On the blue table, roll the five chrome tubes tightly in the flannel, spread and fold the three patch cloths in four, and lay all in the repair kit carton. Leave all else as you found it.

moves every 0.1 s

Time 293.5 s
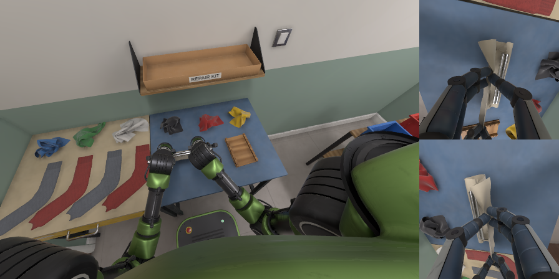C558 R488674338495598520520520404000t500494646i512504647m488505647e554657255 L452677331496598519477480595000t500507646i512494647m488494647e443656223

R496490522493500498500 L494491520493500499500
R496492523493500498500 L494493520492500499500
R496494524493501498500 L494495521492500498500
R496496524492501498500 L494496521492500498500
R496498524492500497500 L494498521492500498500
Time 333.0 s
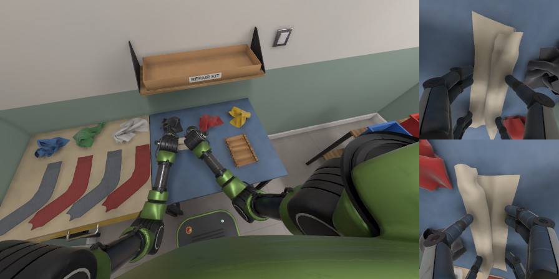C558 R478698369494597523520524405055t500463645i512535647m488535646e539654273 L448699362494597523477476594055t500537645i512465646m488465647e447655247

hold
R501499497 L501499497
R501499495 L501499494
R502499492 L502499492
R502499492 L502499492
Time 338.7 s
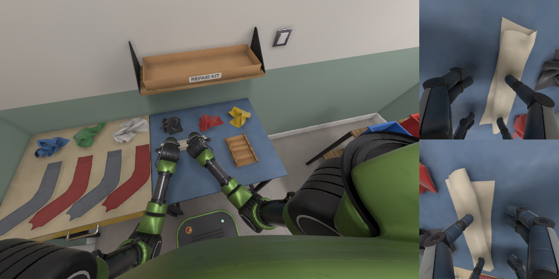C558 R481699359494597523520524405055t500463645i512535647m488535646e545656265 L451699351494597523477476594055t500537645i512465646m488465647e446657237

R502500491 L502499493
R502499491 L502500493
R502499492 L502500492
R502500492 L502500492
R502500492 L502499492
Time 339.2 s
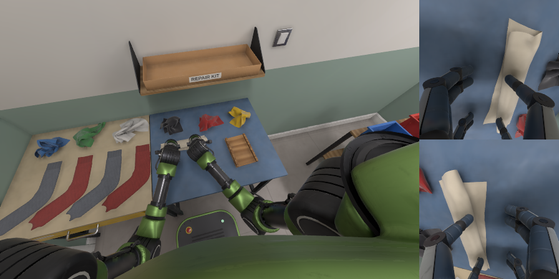C558 R482699356494597523520524405055t500463645i512535647m488535646e547656263 L452699348494597523477476594055t500537645i512465646m488465647e445657234

R502499492 L502499493
R502499494 L502499495
hold
hold
hold
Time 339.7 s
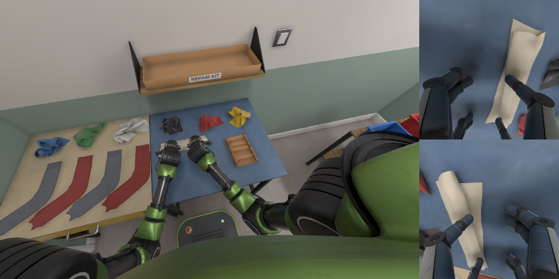C558 R482699354494597523520524405055t500463645i512535647m488535646e548657262 L452699347494597523477476594055t500537645i512465646m488465647e445657233

hold
hold
R500496499t500503500i500497500m500498500 L500496499t500498500i500502500m500502500
R500492500t500505500i500495500m500495500 L499492499t500497500
R502486502t500505500 L497487501t500492499i500506499m500507499
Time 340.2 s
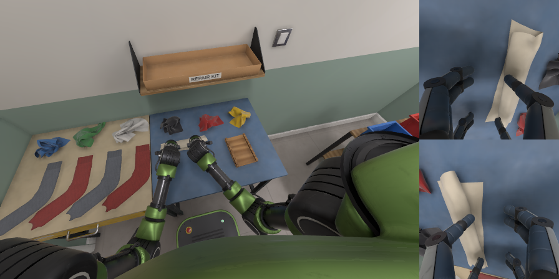C558 R482697354494597523520524405049t500466646i512532647m488533647e548657262 L452697347494597523477476594052t500535645i512466646m488466647e445657233

R504483505m500497500 L495484503t500497500i500502500m500503500
R506483510498500500500t500511498i500492499m500492499 L491484506498499499500t500501500i500500501m500501500
R508486515495500499500t500504499i500497499m500497499 L486486509495498498500t500503500m500498500
R510490520493500498500t500499500i500501500m500500501 L483490512493498498500t500502500i500499500
R511493522493500498500m500503501 L481493513492498498500
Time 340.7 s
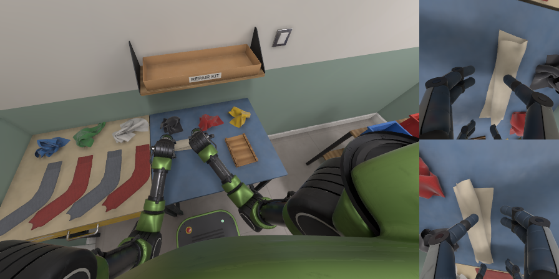C558 R486692360496598518521518404040t500471645i512528646m488528646e545656266 L447692351496598517475482595050t500534645i512467647m488467646e446657239

R511495522493500498500i500502501 L481494513493498498500
R511495521493500498500i500501500 L480495513493497498500
R512497521493500498500 L480498512493497498500
R512500521492500498500 L480500512493498498500
R512504520492500498500 L481504511493498498500
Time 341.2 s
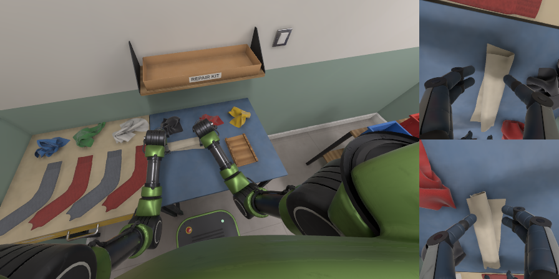C558 R491691369498600506521506402044t500469645i512530646m488530647e540654276 L438691356499600506471494596050t500534645i512467646m488467646e445655250

R510506517493500498500 L483507510493499498500
R508507513495500499500 L487507507494499499500
R506506509496500499500 L491506504496499499500
L495504501
R502501501 L498501500499500500500
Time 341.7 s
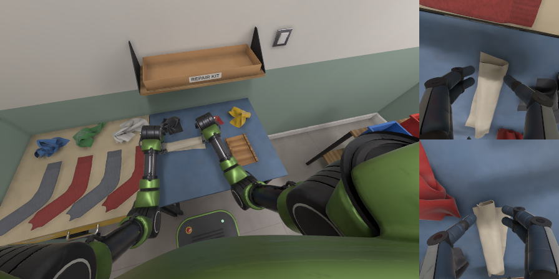C558 R494694374500600499521499402044t500469645i512530646m488530647e538652282 L434694358501600499470501595050t500534645i512467646m488467646e444653257

hold
hold
hold
R500501499 L500501499t500501500i500499500m500499500
R500502499 L500502500
R500504499 L500505500
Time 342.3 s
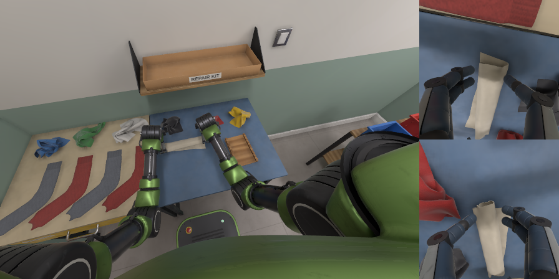C558 R494694374500600499521499402044t500469645i512530646m488530647e538652282 L433695358501600498470502595051t500535645i512467646m488467646e444653257

R500506500 L500506500
R500508500 L500508500
R500509500 L500509500500501500500
R500509500 L500509500
R500509499 L501509500
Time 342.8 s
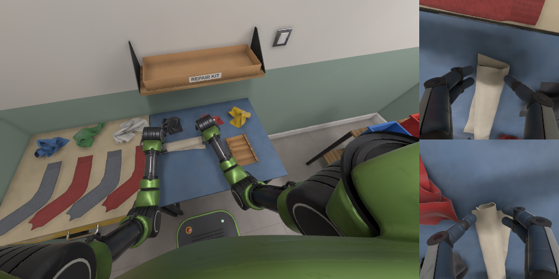C558 R493698374500600499521499402044t500469645i512530646m488530647e538652282 L433698359501600498471502596051t500535645i512466646m488466646e444653257

R500508499 L501508500
R500508500 L501508500
R500506500 L500506500
R500504500 L500505500501501500500
R500502499
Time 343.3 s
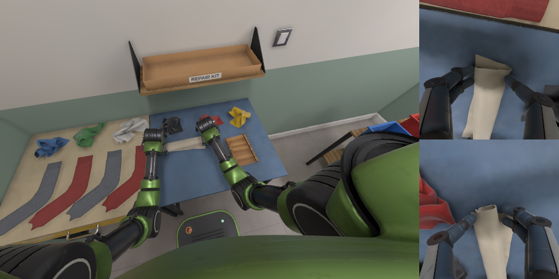C558 R493701374500600499521499402044t500469645i512530646m488530647e538652282 L433702359501600499471502596051t500535645i512466646m488466646e444653257

hold
L500499499500500500500
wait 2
Rt500504500i500496500m500495500 Lt500496500i500504500m500504500
Ri500495500m500494500 Lt500495500i500505500m500505500
Rt500504500
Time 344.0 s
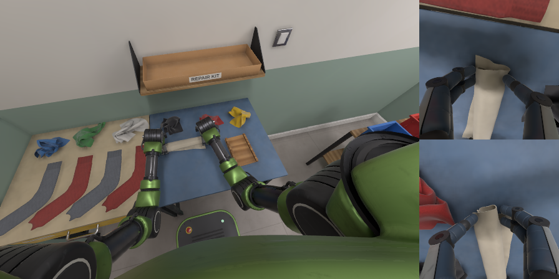C558 R493701374500600499521499402039t500472645i512528646m488527647e539652282 L433702359501600499471502596046t500532645i512469647m488469646e444653257

Rt500504500i500495500m500494500 Lt500496500i500505500m500505500
Rt500504500i500495500m500494500 Lt500496500i500505500m500505500
Rt500504500m500494500 Lt500496500i500505500
Rt500504500i500495500m500494499 Lt500496500i500505500m500505500
Rt500504500i500495500m500494499 Lt500496500i500505500m500505500
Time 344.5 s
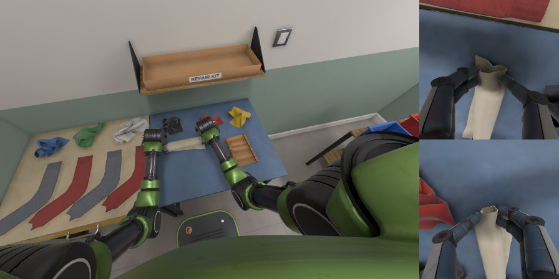C558 R493701374500600499521499402025t500477645i512520646m488518647e538652282 L433702359501600499471502596033t500526645i512476646m488475646e444653257

Rt500504500m500494500 Lt500496500i500505500
Rt500504500i500495500 Lt500496500i500505500m500505500
Rt500505500i500495500m500495500 Lt500496500i500505500m500505500
Rt500505500m500494500 Lt500496500i500505500m500505500
Rt500505500i500495500m500494500 Lt500496500i500505500m500505500
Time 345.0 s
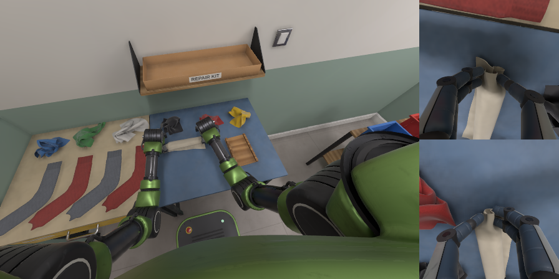C558 R493701374500600499521499402014t500483645i512514646m488512647e539652282 L433702359501600499471502596022t500521645i512483647m488481647e444653257

Rt500505500i500495500m500494500 Lt500496500i500505500m500505500
Rt500505500i500495500m500493499 Lt500496500i500505500m500505500
Rt500505500i500495500m500493499 Lt500496500i500505500m500506500
Rt500505500i500495500m500493499 Lt500495500i500505500m500506500
Rt500506500i500495500m500493499 Lt500495500i500505500m500506499
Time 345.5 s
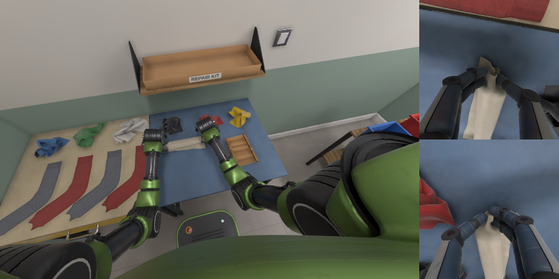C558 R493701374500600499521499402002t500488646i512507647m488507648e538652282 L433702359501600499471501596010t500516646i512490647m488487647e443653257

Rt500506500i500495500m500492499 Lt500495500i500505500m500507499
Rt500507499i500495500m500496498 Lt500495500i500505500m500507499
Rt500503499i500497500m500494498 Lt500494500i500506500
Rt500513494i500492496m500486494 Lt500494499i500506499m500507499
Rt500521488i500486492m500479490 Lt500498499i500506499m500508499
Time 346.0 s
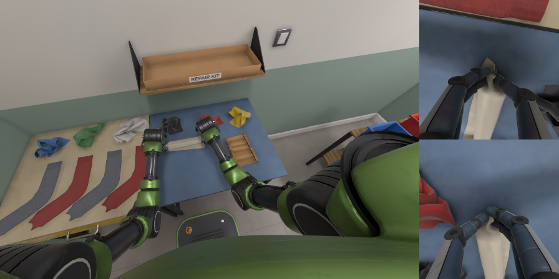C558 R493701375500600499521499402000t500492646i512501646m488507649e538652282 L433701359501600499472501596002t500512647i512495647m488490648e443653257

Rt500527483i500482489m500474486 Lt500493497i500505498m500507497
Rt500525485i500484491 Lt500483492i500512494m500514493
Ri500486492 Lt500474486i500518490m500520489
Lt500472485i500520489m500521489
hold
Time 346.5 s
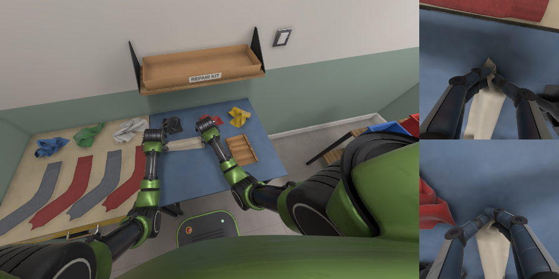C558 R493701374500600499521499402000t500494645i512498644m488506648e538652282 L433702359501600499472501596000t500511646i512496647m488494646e443653257

Lt500474485m500519490
hold
hold
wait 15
R501499500 L500499499
R501497500 L500497500
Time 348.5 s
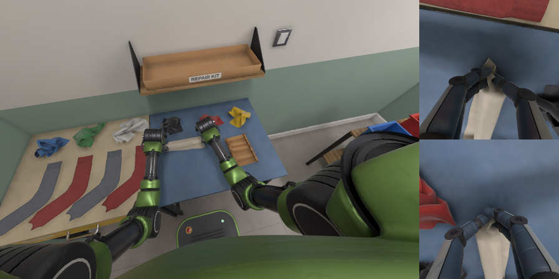C558 R493701375500600499521499402000t500494645i512498644m488506648e538652282 L433701359501600499471502596000t500510645i512496647m488494646e443653257

R500495499 L501495500
R500493499 L501493500
R500491499 L501491499
R500490499 L501490499
R499489499 L501489499
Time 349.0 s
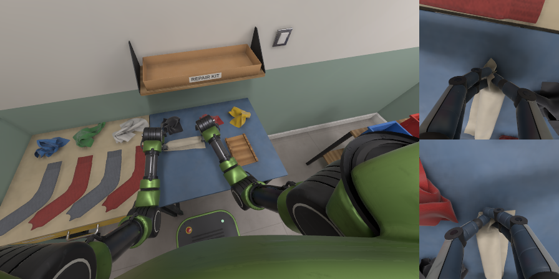C558 R493698374500600499521499402000t500494645i512498644m488506648e538652282 L434698359501600499471502596000t500510645i512496647m488495646e444653257

R499489498 L501489500
R500490498 L501490500
R500491498 L501491500
R500492499 L501492499
R500494499 L501494499
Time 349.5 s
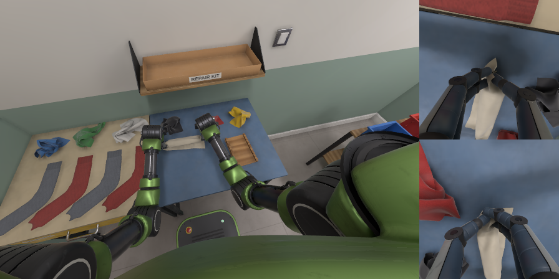C558 R493694374500600499521499402000t500494645i512498644m488506648e538652282 L434695359501600499471501596000t500510645i512496647m488495646e444653258

R500496499
L500498499
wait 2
R500500500 L500499500
R500501502 L500500502
R499502504499500500500 L499501504499500500500
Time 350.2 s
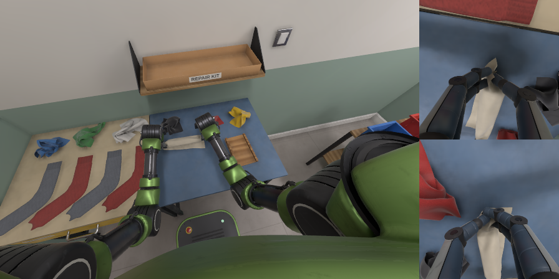C558 R493694374500600499521499402000t500494645i512498644m488506648e538652283 L434694359501600499471502596000t500510645i512496647m488495646e444653258

R499502505 L499503506
R498503507499500500500 L498503508499500500500
R498504507499500500500 L498503509499500500500
R498505508 L498504508
R498505508499500500500 L498505508499500499500
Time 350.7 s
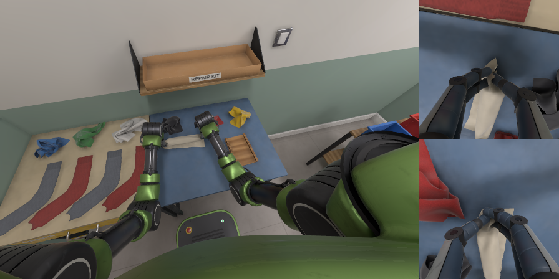C558 R492696377501600497521497402000t500494645i512498644m488506648e536651286 L433696363501600496471504596000t500510645i512496647m488495646e443651262

R498505508499500500500 L498505508499500499500
R498505507 L498506508
R499506506501500500500 L498506507501500501500
R499506506503500501500 L499506506503500501500
R499505504506500501500 L500505503506500502500
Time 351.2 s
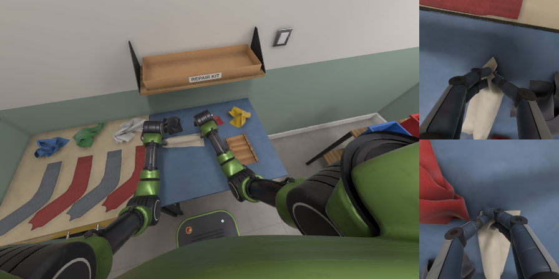C558 R491699381501600497521497402000t500494645i512498644m488506648e535649289 L432699367501600496471504596000t500510645i512496647m488495646e443650266

R500504501508500502500 L500504501508500502500
R500502499510500502500 L500502499510500502500
R501501497511500503500 L501501498511500502500
R500500497511500503500 L501500497511500503500
R501500496511500503500 L501499496511500503500
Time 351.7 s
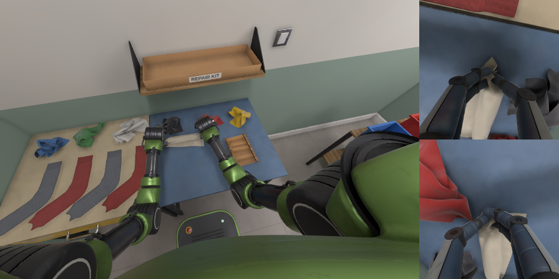C558 R491700382497599511521511403000t500494645i512498644m488506648e538652283 L432701367498599510472490595000t500510645i512496647m488495646e444653259

R501500496511500502500 L501499496511500503500
R501500495511500502500 L502499496511500503500
R500500495511500502500 L502500496511500503500
R500499495511500503500 L502499496511500502500t500475486
R501499495511500503500 L501499496511500502500
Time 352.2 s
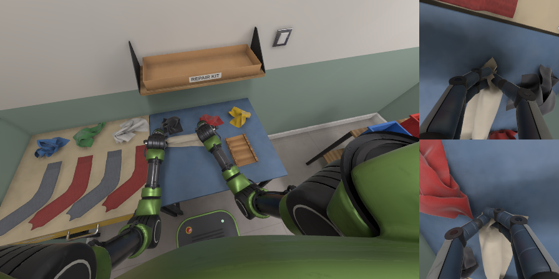C558 R491700381494597525521526406000t500494645i512498644m488506648e542655274 L432700367494597525472475593000t500510645i512496647m488495646e444655249

R501500495511500503500 L501499496511500502500
R501500495511500503500 L501499496511500503500
R501499495511500502500 L501499496511500503500
R501499495511500502500 L502499496511500503500
R501499495511500503500 L502499496511500503500i500520489
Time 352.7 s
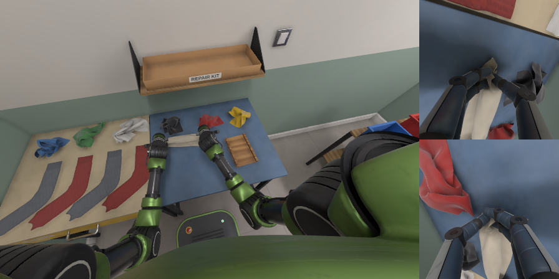C558 R491700379490590542519543412000t500494645i512498644m488506648e546656267 L433700366490590541473457586000t500509645i512496647m488495646e445656241

R501500495511500503500 L502499495511500503500
R501499495511500503500 L501499495511500502500
R501499495511500502500 L501499495511500502500
R501499495511500502500 L501499496511500503500
R501500495511500503500 L501500496511500503500
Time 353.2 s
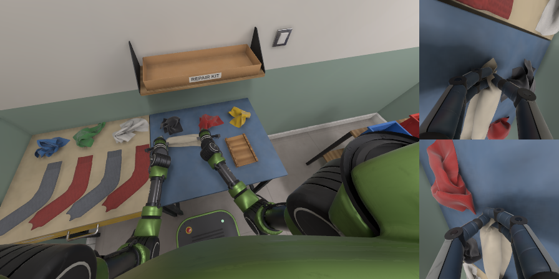C558 R492699378487582556517558420000t500494645i512498644m488506648e550657261 L433700364486582555475443578000t500509645i512497647m488495646e445657233

R501500494511500503500 L502500496511500503500
R501501494511500503500 L502500495511500502500
R501500494511500502500 L503500494511500502500
R501501494511500502500 L502501494511500503500
R501501493511500503500 L502501494511500503500
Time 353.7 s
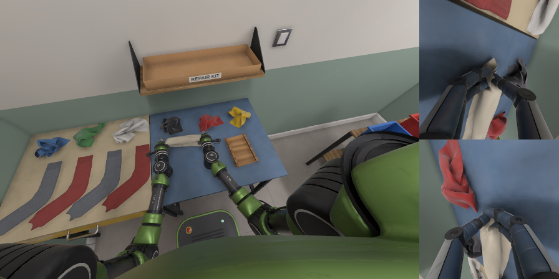C558 R492700376484572568515569430000t500494645i512498644m488506648e553657256 L433700363483573567477431569000t500509645i512497647m488495646e445657228

R501501494510500503500 L502500495511500503500
R500500493510499503500 L503500495510501502500
R500500492508499502500 L504500494508501502500
R500500491 L504500494505501501500
R501500492503500501500 L503499494503500500500
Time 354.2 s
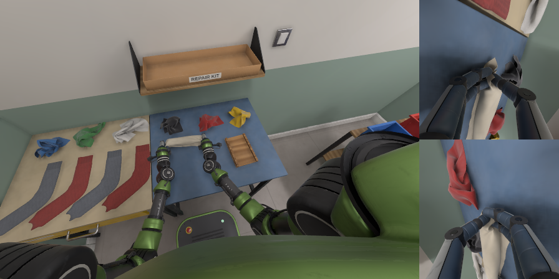C558 R492700373481561577512579440000t500494645i512498644m488506648e555657253 L434701361481562576481421559000t500509645i512497647m488496645e445657225

R501500494 L502499496502500500500
R501500496
L501500498
hold
hold
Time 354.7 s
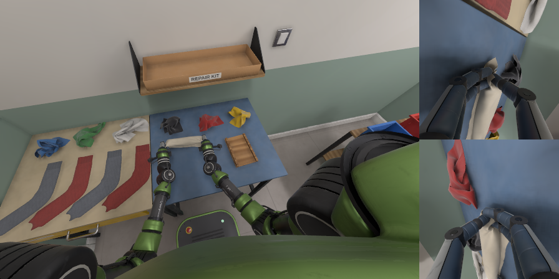C558 R493700372481560578512580441000t500494645i512498644m488506648e556657252 L435701360481560577481420557000t500509645i512497647m488496645e445656224

hold
hold
hold
hold
hold
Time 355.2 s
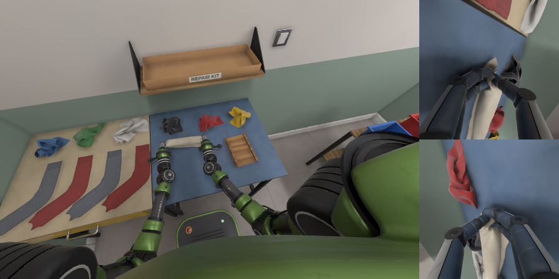C558 R493700372481560578512580441000t500494645i512498644m488506648e556657253 L435701360481560577481420557000t500509645i512497647m488496645e445656224

hold
R499498500 L500498500m500517491
Rt500519489i500491494m500480489 L500497501t500479489i500515491m500513493
R499497501t500505496i500503499m500494495 Lt500492496i500503497m500502498
R500497501t500492500i500515502m500507498 L500497501t500504500i500490500m500491501
R500496501t500488501i500517503m500510499 L500496501t500508501i500488500m500489501
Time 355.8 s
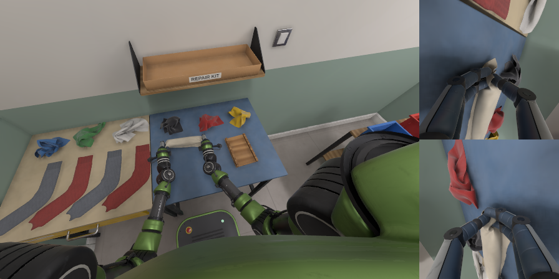C558 R492700372481560578512580441000t500494643i512502644m488508647e556657253 L435700360481560577481420557000t500509644i512494646m488493646e445656224

R501496501t500487502i500515503m500510499 L499496501t500510501i500487500m500489501
R502497501t500492501m500507500 L497497500t500506501i500492501m500494501
R505498501t500498500i500503500 L495498499t500502500i500497500m500498500
R507498501t500501500 L493498497
R510498501m500502501 L491498497
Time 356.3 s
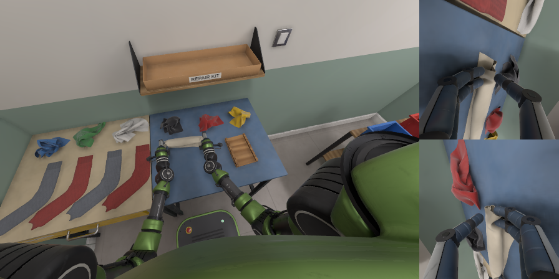C558 R494699373481560578512580441017t500482645i512516646m488516646e556657253 L433699361481560577481420557017t500518646i512484646m488483647e445656224

R511497502 L489497496
R512496502 L489496496
Rm500499500 L492497497i500501500
R504498500
hold
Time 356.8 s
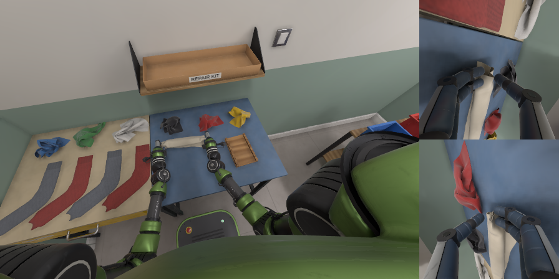C558 R497698374481560578512580441017t500483645i512516646m488517647e556656251 L429698360481560577481420557017t500518645i512484646m488484647e445656223

Rm500499500
hold
R501499499t500495500i500505500m500504500 L500499499t500504500i500495500m500496500
R503497500498500499500t500487500i500513500m500513500 L498497498498500500500t500513500i500487500m500487500
R504495500495500499500t500481500i500519500m500519500 L497495498495500499500t500518500i500481500m500481500
R505493500493500498500i500515500 L496494498493499498500t500515500
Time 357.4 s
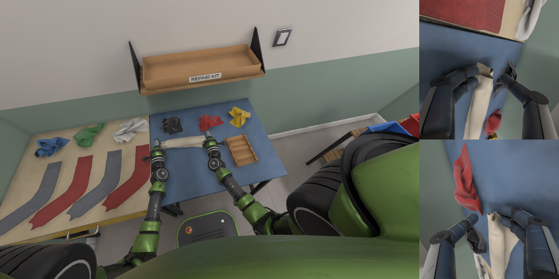C558 R498697374482563576513578439044t500469645i512530647m488530647e557656251 L428697359482563575480423560043t500531646i512471646m488471647e445656222

R504493499492500498500 L497492498492500498500
R503492499492500498500 L497492498492500498500i500495500
R503492499491500498500m500501500 L498491498491500498500i500498500m500499500
R502492499490500498500 L499491498491500498500
R501492498490500497500 L500492498490500498500
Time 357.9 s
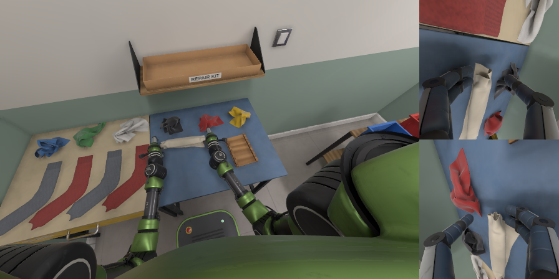C558 R500694374484572568514570430055t500463645i512535646m488535647e556656251 L427694359483572567477431568055t500536646i512465646m488465647e445656223

R500492498488500497500 L501493498488500497500
R498492498486500496500 L502493498486500496500
R497493498484500496500 L504493499484501496500
R495493497483499496500 L505493499483501496500
R494493497483499496500 L506493499483501496500
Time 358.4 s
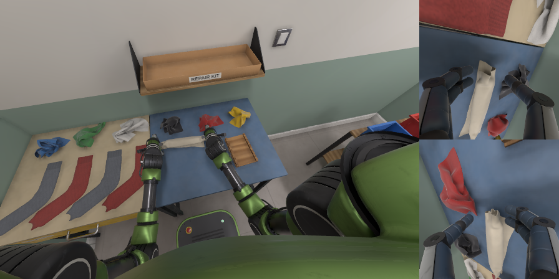C558 R499691373489586549518550416055t500463645i512535646m488535647e553657256 L428692358488586549474450583055t500536646i512465646m488465647e445657229

R492493496483499496500 L506493499483501496500
R492493496483500496500 L507493499483501496500
R491493496484500496500 L507493499484500496500
R492494496487500497500 L507493499487500497500
R493495497490500498500 L506495499490500497500
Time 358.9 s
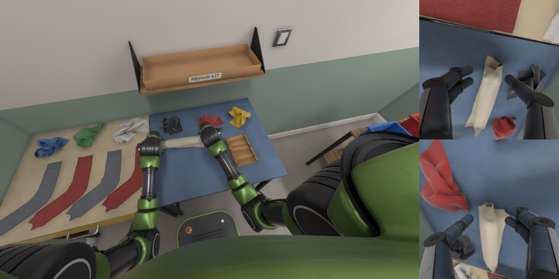C558 R495689371493596528520529406055t500463645i512535646m488535647e547656265 L431689357493596528473471592055t500536646i512465646m488465647e445656239

R496496497493500499500 L504496498493500498500
hold
hold
hold
Rt500499500i500501500m500501500 L501499500t500501500i500499500m500499500
R499500500499500499500t500496500i500504500m500504500 L502500502499500500500t500504500i500496500m500496500
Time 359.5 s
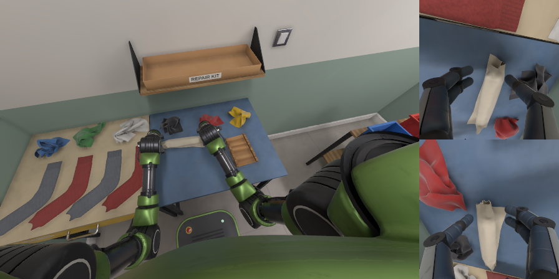C558 R495689370494597524521524405055t500463645i512535646m488535647e546656268 L432689357494597523472476593055t500536646i512464646m488465647e444656243

R496500501498500499500 L504500503498500500500
R492500502497500499500m500503500 L507500506497501499500i500497500m500497500
R490499503496501499500t500499500 L509500507495501499500
R488499504494501499500 L511500509494502499500
R486499504493501499500 L513499511493502499500
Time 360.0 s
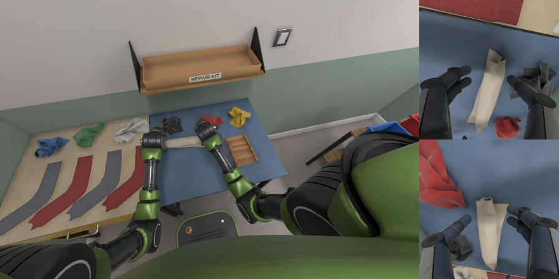C558 R492689371496598520520520404062t500460645i512539646m488539647e542655273 L434689359495598519473481594062t500540646i512461646m488461647e445655248

R485499504492501499500 L514499511493502498500
R485499504492501498500 L514499511492502498500
R485499504491502498500 L514499511491502498500
R485499504491502498500 L514499511491503498500
R485500503490502498500 L514499510490503498500
